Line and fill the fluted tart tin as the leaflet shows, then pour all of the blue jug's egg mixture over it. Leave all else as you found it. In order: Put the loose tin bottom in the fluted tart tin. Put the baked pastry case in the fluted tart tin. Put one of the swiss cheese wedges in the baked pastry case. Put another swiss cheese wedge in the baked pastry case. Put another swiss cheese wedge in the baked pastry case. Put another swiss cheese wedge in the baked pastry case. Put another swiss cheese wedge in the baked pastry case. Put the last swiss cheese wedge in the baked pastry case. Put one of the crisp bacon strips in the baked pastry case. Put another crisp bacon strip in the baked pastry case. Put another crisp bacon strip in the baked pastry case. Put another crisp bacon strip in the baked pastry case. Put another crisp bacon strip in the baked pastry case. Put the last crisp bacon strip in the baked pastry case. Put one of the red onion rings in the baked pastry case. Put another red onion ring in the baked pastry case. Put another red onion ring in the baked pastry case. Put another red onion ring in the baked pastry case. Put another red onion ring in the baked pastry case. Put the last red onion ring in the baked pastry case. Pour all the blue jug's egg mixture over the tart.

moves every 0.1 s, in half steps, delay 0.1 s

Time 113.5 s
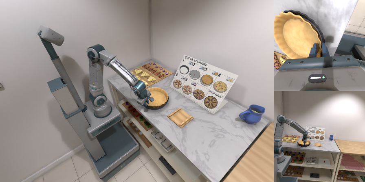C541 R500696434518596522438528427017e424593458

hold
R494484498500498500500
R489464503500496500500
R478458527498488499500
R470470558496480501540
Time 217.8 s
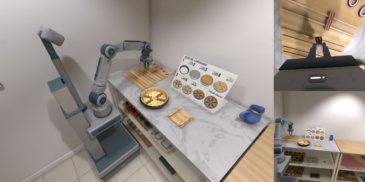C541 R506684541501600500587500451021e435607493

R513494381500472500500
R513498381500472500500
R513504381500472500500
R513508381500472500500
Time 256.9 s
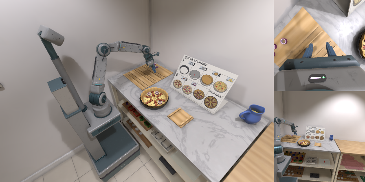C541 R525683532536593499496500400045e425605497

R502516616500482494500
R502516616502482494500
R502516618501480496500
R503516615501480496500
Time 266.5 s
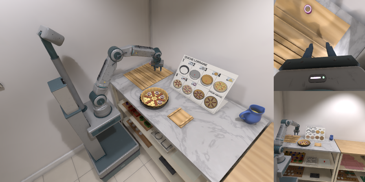C541 R533688540510594532595500470044e449610485

R502512618496516499500
R501510612496516501500
R502510600498516501500
R502508577498512499500
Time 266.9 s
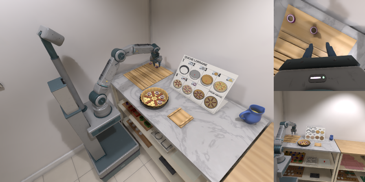C541 R533690564513595528591500459044e452621500

R501506552498508499500
R499502527
hold
hold
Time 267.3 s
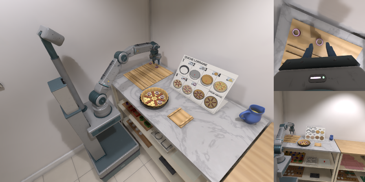C541 R534692576514596525588499453044e454630508

hold
hold
R503516503
R507532506
R508544508
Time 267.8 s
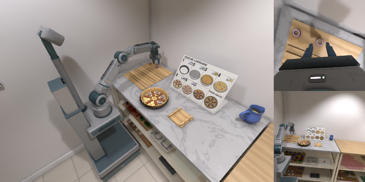C541 R534692576514596526588499453044e454630508

R508540508
R506532508
R504524507
R501514504
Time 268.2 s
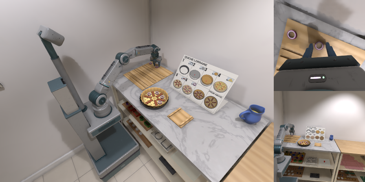C541 R535700578514596526588499453044e456634510

hold
hold
R500500500502500501485
hold
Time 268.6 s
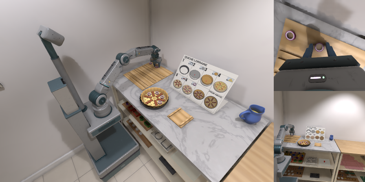C541 R535702578514596526588499453044e457635510

R501500498500500500500
R500498500
hold
R500500500500500500497
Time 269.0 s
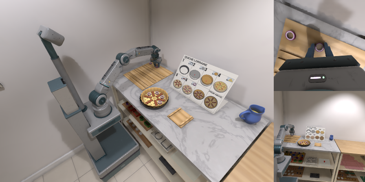C541 R535702578514596526588500453032e457635510

hold
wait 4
R499476496
R497456489500498500500
R488450460500494500500
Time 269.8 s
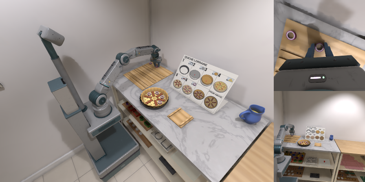C541 R535700578514595526588500453032e457634510

R480466428500490500500
R472476404500488500500
R468482394500484500500
R467488390499484502500
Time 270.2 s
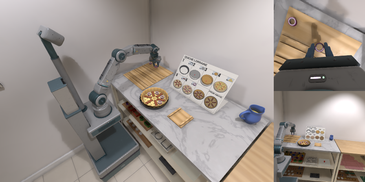C541 R531693563513595527592499460032e452622501

R468488388499484502500
R466488387499484502500
R466490387500484500500e463452438
R467492390498484499500
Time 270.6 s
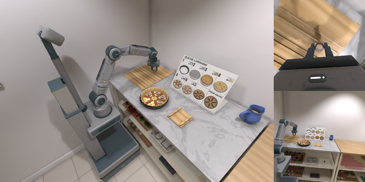C541 R524690541509595529596500471032e445608486

R467492390498484499500
R468494388499484502500
R468494388499484502500
R468496388499484502500
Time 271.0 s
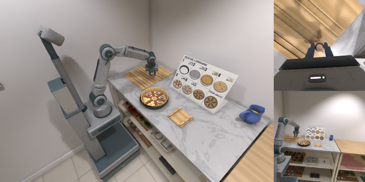C541 R518689518506595530598500481032e437600474

R467498390498484499500
R468500388500484500500
R467500390500484500500
R468502388499486502500
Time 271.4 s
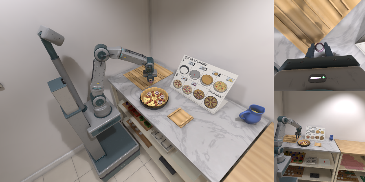C541 R511689496503595530600499493032e431596464

R467504390498486501500
R467504390498484499500
R469504390500484500500
R469504397500484500500
